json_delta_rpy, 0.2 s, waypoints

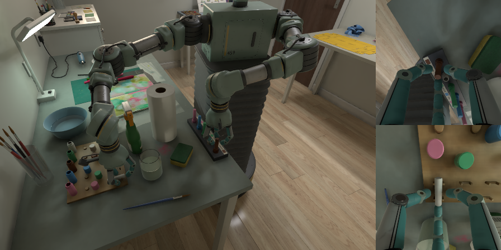R 477 -553 23, 0 0 -100, -95 30 0, 35, tips 0 -26 146, 22 13 146, -22 12 146. L 419 -182 88, 1 4 -100, 31 -95 -4, 27, tips 0 21 146, 19 -11 147, -19 -11 147. Base. Camera 970 -395 648, -75 14 -64, 18 98 0

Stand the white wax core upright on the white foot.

{"right": {"position": {"x": -0.1, "y": -0.1, "z": 0.4}, "rotation": {"roll": 0.3, "pitch": -0.1, "yaw": -0.1}, "grip": 0.19, "thumb": {"thumb_x": 0.0, "thumb_y": 5.0, "thumb_z": 0.0}, "index": {"index_x": -4.0, "index_y": -2.0, "index_z": 0.0}, "middle": {"middle_x": 4.0, "middle_y": -2.0, "middle_z": 0.0}}, "left": {"position": {"x": -0.4, "y": -0.4, "z": 0.3}, "rotation": {"roll": 0.0, "pitch": -0.3, "yaw": 0.0}, "thumb": {"thumb_x": 0.0, "thumb_y": -0.1, "thumb_z": 0.0}, "index": {"index_x": 0.0, "index_y": -0.8, "index_z": 0.0}, "middle": {"middle_x": 0.2, "middle_y": -0.8, "middle_z": 0.0}}, "base": {"forward": 0.2, "left": 0.1, "turn_left": 0.0}}
